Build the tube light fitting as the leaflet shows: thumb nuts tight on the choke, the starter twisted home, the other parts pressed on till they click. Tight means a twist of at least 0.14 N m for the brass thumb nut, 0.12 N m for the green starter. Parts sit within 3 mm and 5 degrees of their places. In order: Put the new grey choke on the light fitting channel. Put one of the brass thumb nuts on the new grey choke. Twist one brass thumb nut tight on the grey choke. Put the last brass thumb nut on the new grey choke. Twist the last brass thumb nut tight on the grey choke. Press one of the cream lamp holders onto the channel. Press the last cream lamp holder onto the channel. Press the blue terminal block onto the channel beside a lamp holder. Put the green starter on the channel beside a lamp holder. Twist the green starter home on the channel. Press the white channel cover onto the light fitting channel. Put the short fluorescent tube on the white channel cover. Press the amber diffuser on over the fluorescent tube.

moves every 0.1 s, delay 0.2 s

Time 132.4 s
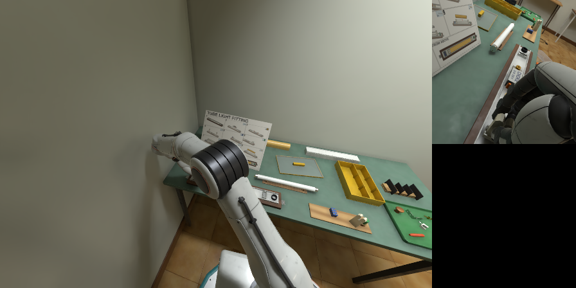C541 R481669381510598518596496473007t521552676i533581678m507580677r486561579l469560572e501562304

R501504499
R501496499
R501495499
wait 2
R500498499t503522492i499489496m501489495
R500499499t501500500i500499500m500499500
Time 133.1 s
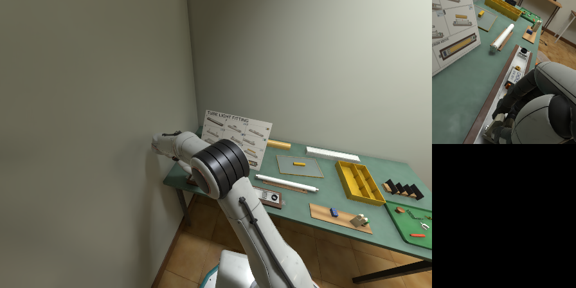C541 R481668381510598517596495473007t521552676i532581678m507580678r486561579l469560572e502561303

Rt500499500i500501500m500501500
R500500499t500499500i499502500m499501500
Rt500499499m499502499
Rt500498500i500502500m499502500
Rt500492500i500508500m501508500r500498505l501498505
Rt500493501i501508500m502507500l500498504
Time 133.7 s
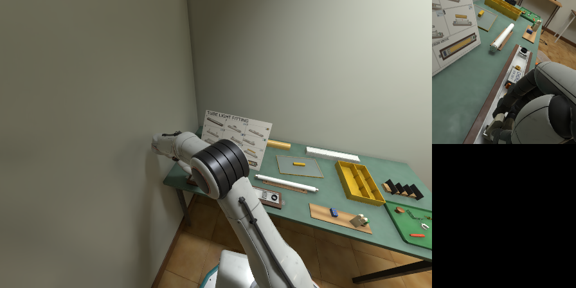C541 R481668381510598517596495473013t521549676i532584678m506583678r486561579l469560572e502561303

Ri501504500m502505500r500497509l501497508
R501499498r500499506l500499505
Rm501500500r500500505l500500504
R501499499r500500503l501500502
Rr500500503l501500502
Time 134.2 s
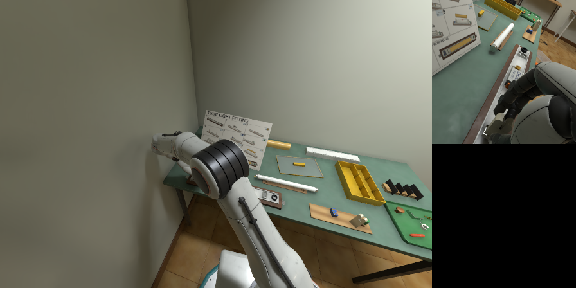C541 R481668380510598517596495473028t521542677i533591678m508591678r486558589l469556580e502561303

Rl501500502
R501493499r500499502l500500502
R501481499
R504468498l501499501
R511458497501499501500
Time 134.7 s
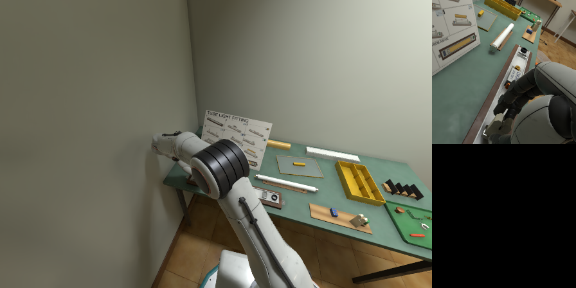C541 R481667380510598517596495473027t521542677i533590678m509591678r486558593l469556583e502561303

R524458496501498501500
R539466493501497501500
R549477491502497501500
R553483490502497501500
R553488489501497501500
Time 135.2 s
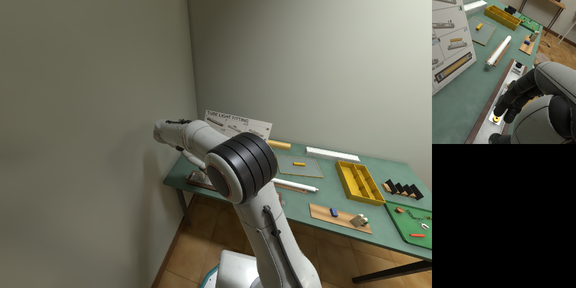C541 R491648379507598519597498476027t521542677i533590678m509591678r486557594l470555584e513549294

R554490488501496500500
R555492488501496499500
R555493487501497499500
R554495486501497498500
R554496486501496498500
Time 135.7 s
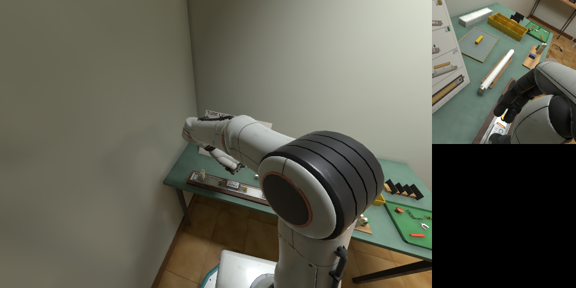C541 R519642374502597522599502484027t521542677i533590678m509591678r486557594l470555584e530537278

R554496486501496497500
R555496485500496497500
R553498484500497497500
R554498484500497496500
R553499484499496495500
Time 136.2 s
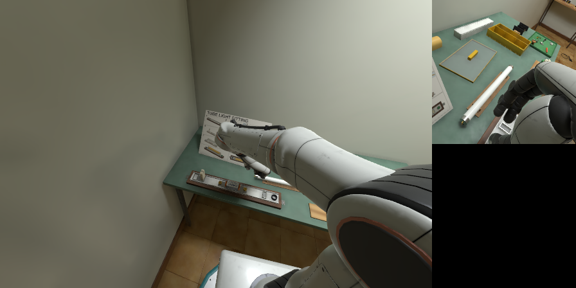C541 R548639367501597524600501492027t521542677i533590678m509591678r486557594l470555584e542533261

R552499483498496495500
R553499482497497495500
R553500482497496495500
R552501482496496495500
R552501481495496495500
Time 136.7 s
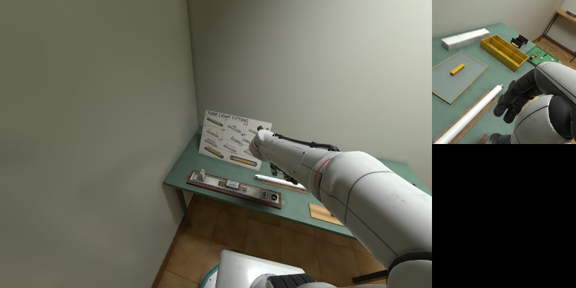C541 R577639358504598521600496500027t521542677i533590678m509591678r486557594l470555584e544532247

R551501481494496495500
R551502481493496495500
R550503481492496495500
R551504479491495496500
R550505479490495496500
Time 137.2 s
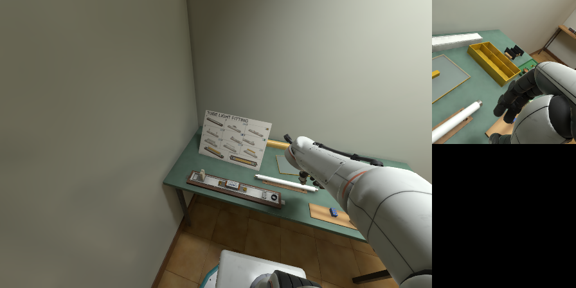C541 R605640348508599512599491511027t521542677i533590678m509591678r486557594l470555584e541533244

R549507480489495496500
R549508480488494497500
R549510479487494497500
R549513478487494498500
R547516479486494498500
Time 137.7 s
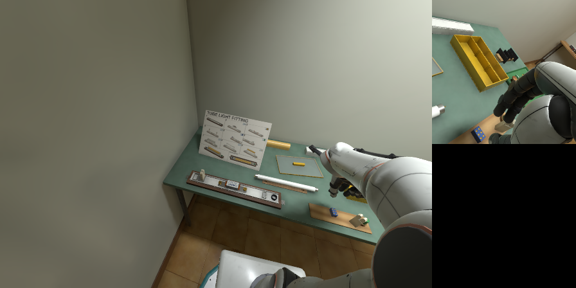C541 R632643336511599493597491524027t521542677i533590678m509591678r486557594l470555584e543532252

R543521480487493499500
R535527483488494501500
R523526488492496500500
R510520495
R501511499
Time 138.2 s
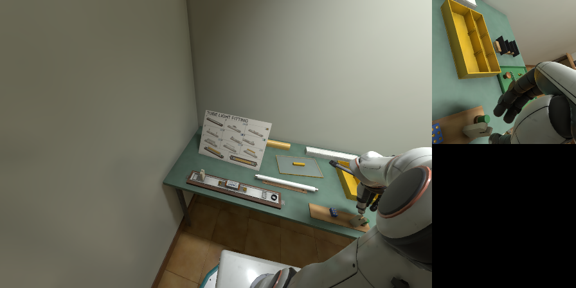C541 R655653324512595471593500537027t521542677i533590678m509591678r486557594l470555584e557534266

R499505500500500499500
hold
hold
hold
hold
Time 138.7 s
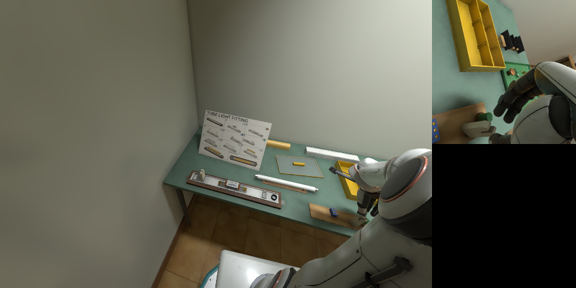C541 R658659323513594468592500538027t521542677i533590678m509591678r486557594l470555584e560535269

hold
R499499500
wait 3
R500509498
R500518497
R500522497
R501520498
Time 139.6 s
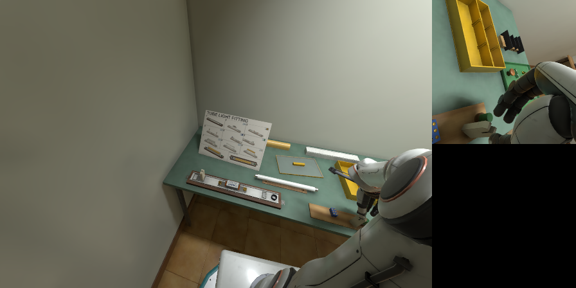C541 R658660323513594468592500538027t521542677i533590678m509591678r486557594l470555584e561535270

R500517499
R499513499
R499507499
hold
hold
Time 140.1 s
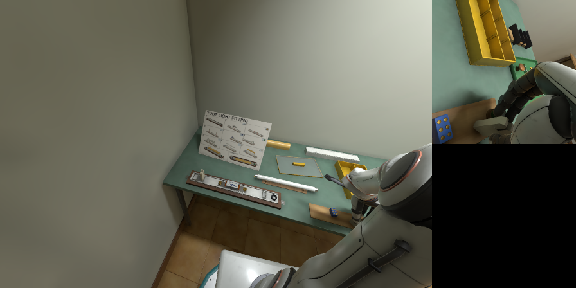C541 R658671322513594468592500538027t521542677i533590678m509591678r486557594l470555584e566538274

hold
Rt500505500i500495500m500495500
hold
Rt500505500i500495500m500495500
Rt500505500i500495500m500495500
Rt500505500i500495500m500495500
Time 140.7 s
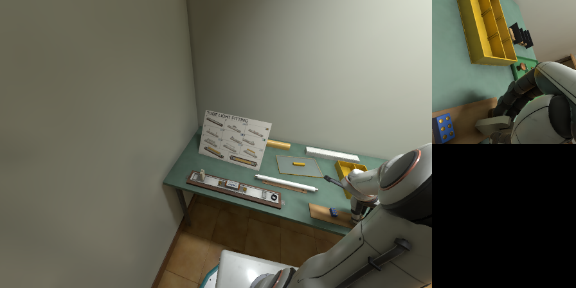C541 R658671322513594468592500538020t521545677i534587678m509587678r486557594l470555584e566538274

Rt500505500i500495500m500495500
Rt500501500i500499500m500499500
Rt502517494i498492497m499493496r500500498l500500498
Rt504534486i497485493m499485492r500500496l500500496
Rt506544479i496479491m499480489r500500496l501501496
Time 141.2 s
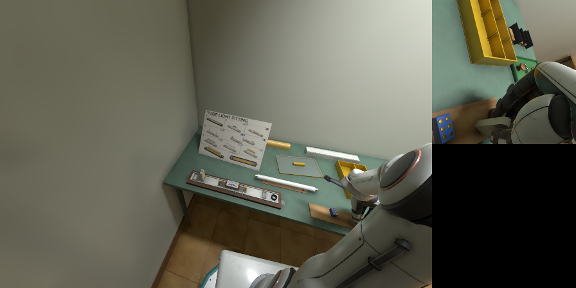C541 R658671322513594468592500538011t521549677i534582679m509582679r486557594l470555584e566538274

R499495500t505542480i496478491r500500496l501501496
R500489500m498479489r500500496l501501496
R499479500r500501496
R497469500501498500500r500501496l500501497
R492468503503494499500
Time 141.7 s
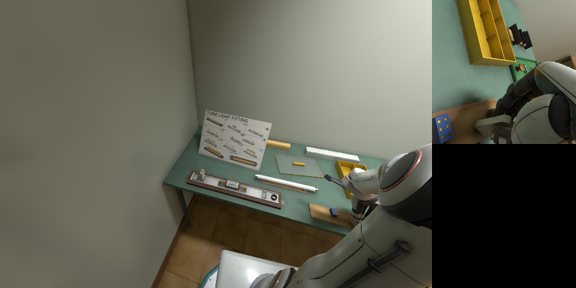C541 R658669322513594469592500539007t522553676i534581678m511581678r486557587l470557578e565537273

R486478507506489499500r500501496l500501497
R482488510508485499500
R480493510509484500500
R479495510509483500500r499502498l500501498
R479497510508483500500
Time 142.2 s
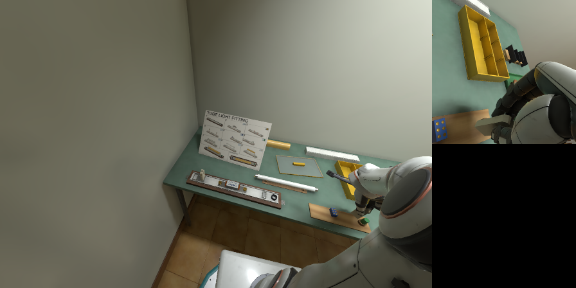C541 R653657326519596478585495552007t522553676i534581678m511581678r486558582l470558574e554533263

R477499510507483501500
R476499510506483501500r500502499
R476500510506482501500
R475501511505482501500
R475502510504482501500
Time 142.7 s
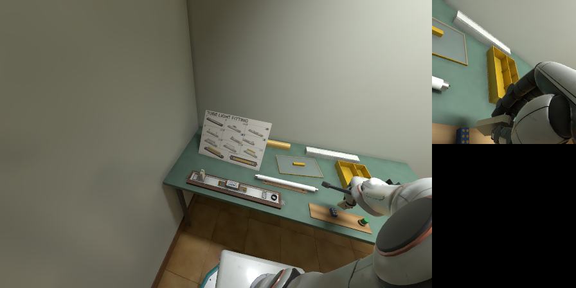C541 R642654332524597498564486575007t522553676i534581678m511581678r486560580l469559572e545532255

R474502511503481501500
R474502510503482500500
R474501510502482500500
R474501509501481500500
R474501509501481500500
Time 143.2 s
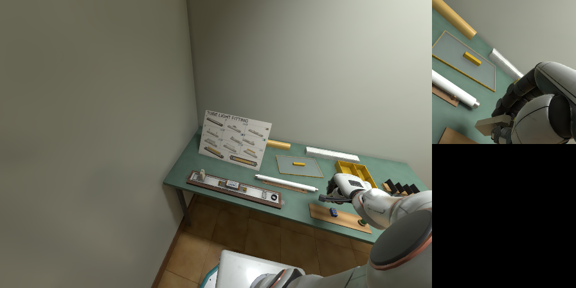C541 R628654339522597513535480592007t522553676i534581678m511581678r486561579l469559572e542532252

R473501509500481500500
R472501508500481499500
R472501507500482499500
R471501506499482499500
R472501506499481498500
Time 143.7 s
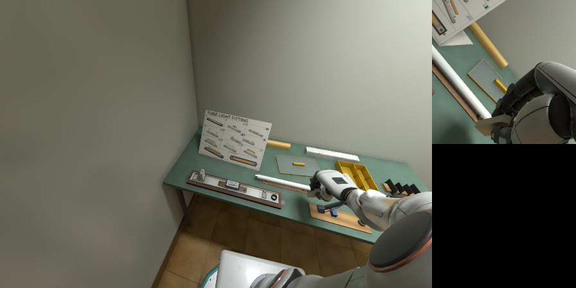C541 R613655344519596520500479598007t522553676i534581678m511581678r486561579l469559572e542532252

R472501506499481498500
R473501506499482498500
R473501506499482498500
R473500505498481498500
R474500505498481497500
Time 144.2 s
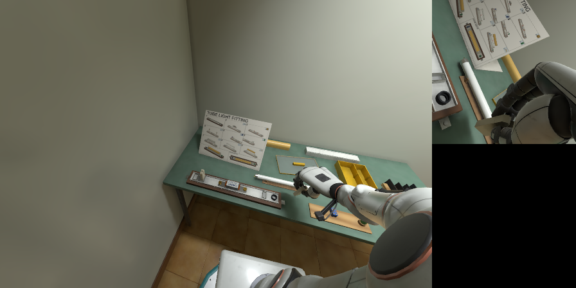C541 R598655348517595525466482592007t522553676i534581678m511581678r486561579l469559572e542532252

R475500506499482497500
R475500505499482497500
R475500505499482497500
R475500505500482497500
R476500504500482497500
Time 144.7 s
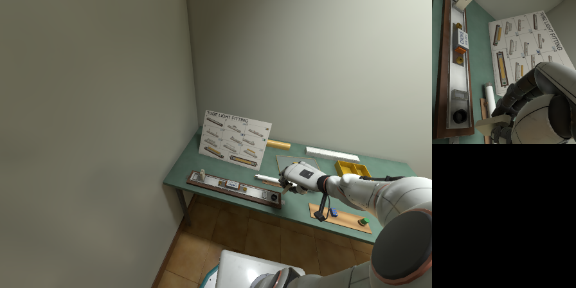C541 R582655351515595528433489573007t522553676i534581678m511581678r486561579l469559572e544532253

R477501503499482497500
R477502504500482496500t505541481m496478488
R477502504500482496500
R479507502499484497500
R483514502499487498500t506541481i496477490m503480490
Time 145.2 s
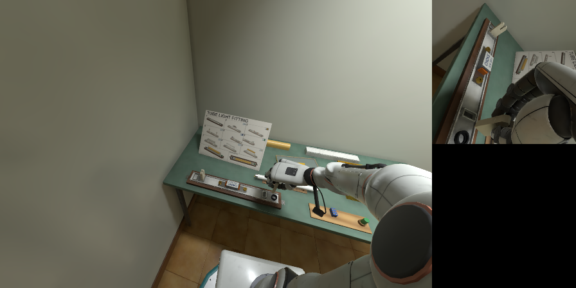C541 R570655354513594531413496549007t522553676i534581678m509581678r486561579l469559572e545532255

R489517501500491499500
R495515500500496500500
R499510499
Rt503541481m498479489
hold
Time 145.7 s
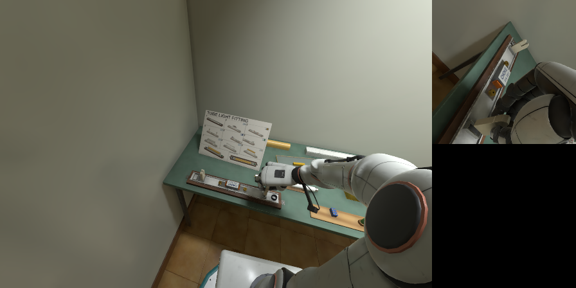C541 R562663355510594532404500530007t524553676i535581678m510581678r486561579l469559572e549533262

hold
hold
R503502500501497501500
R504504501501495503500
R503505501
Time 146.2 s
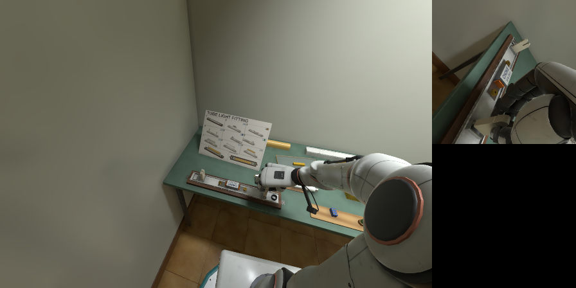C541 R562663355510594533405500530007t523552676i535581678m512581677r486561579l469559572e549533262

R501505500500499501500
R500505499
R500504499
hold
R500501499
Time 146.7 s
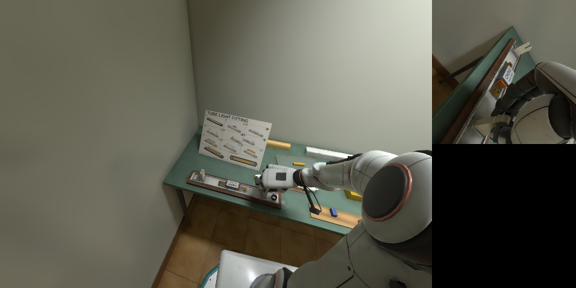C541 R563666355506594534403497525007t523552676i535581678m512581677r486561579l469559572e553534267

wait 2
R500504499
R500508499
R500511499
R500512499
R500514499t504542480i494479491m495480490
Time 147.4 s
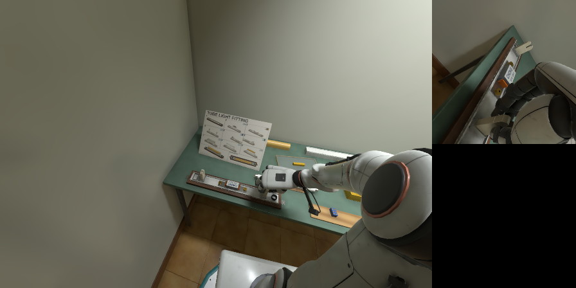C541 R563667355506594534403497525007t523552676i535581678m512581677r486561579l469559572e553534268

R500514499
hold
R501512501
hold
hold
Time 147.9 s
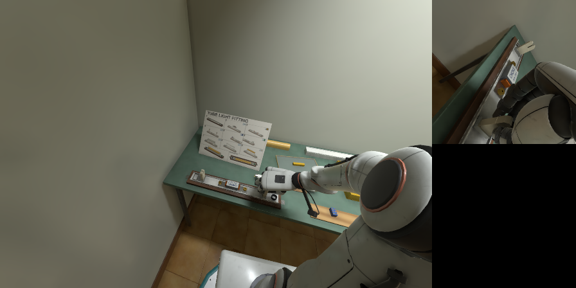C541 R563669355506594535403497525007t520553676i532581678m506581677r486561579l469559572e554534270

R501504502
R501496501
R501496501
R501496501
hold
hold
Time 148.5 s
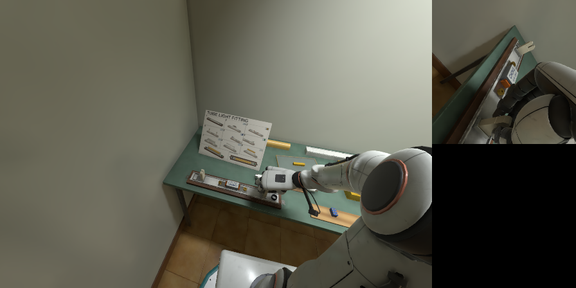C541 R563668354505594533403497525007t521553676i532581678m506581678r486561579l469559572e554534268

R501498501t502522492i499488496m501489495
R501500501t499500500i500499500m500499500
Rt500499500i500501500m500501500
Rt500499500i499502500m499501500
R501501501t500499499i499502499m499502499
Rt500498500i500502500m499502500
Rt500491500i501508500m501508500r500498505l501498505
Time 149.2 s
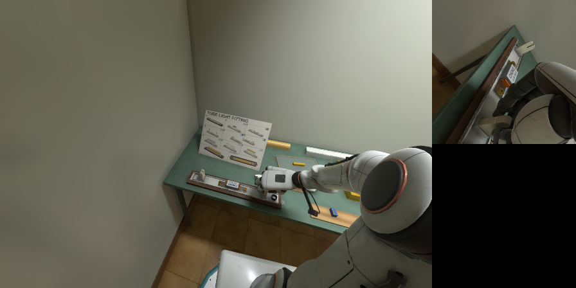C541 R563669355506594534403497525013t521550676i532584678m506583678r486561579l469559572e554534269

Rt500492500i501507500m502508500l500498504
Rt500495500i501504500m502504500r500497509l501498508
R500498499t500498500i501501500m502501500r500499506l500499505
R500489499t501494500i501506500m501506500r500500505
R500478499t501491500i501509500m501509500r500500503l500500502
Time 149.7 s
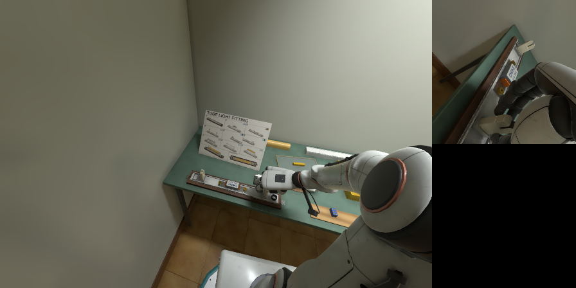C541 R563669355506594534403497525028t521542676i533591678m508591678r486558588l469556579e554534269

R504466499500503500500r500500503l501500502
R509460499500506501500l501500502
R518467497500511503500r500499502l501500502
R526483495498516504500
R531492495498518504500l500499502
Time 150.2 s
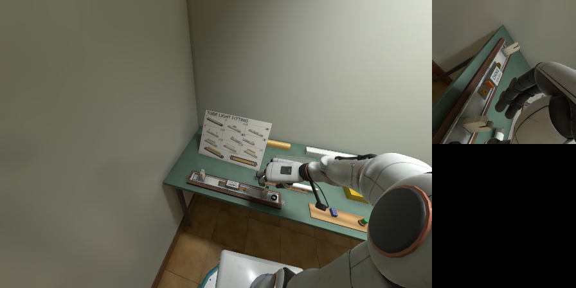C541 R566653355507594534405496531045t522533676i534600678m509600678r486558592l470556583e548532259

R532496495498518503500
R533497493498519503500
R533498492499519503500
R534499492499519503500
R533499492498518502500
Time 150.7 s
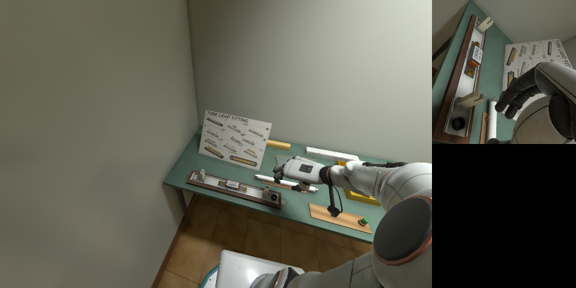C541 R583649351510595528422490562046t522533676i534600678m509600678r486557594l469555585e546532256

R533499492498518502500
R534499491499519502500
R535499491499519502500
R535500491498519502500
R534501491498518502500
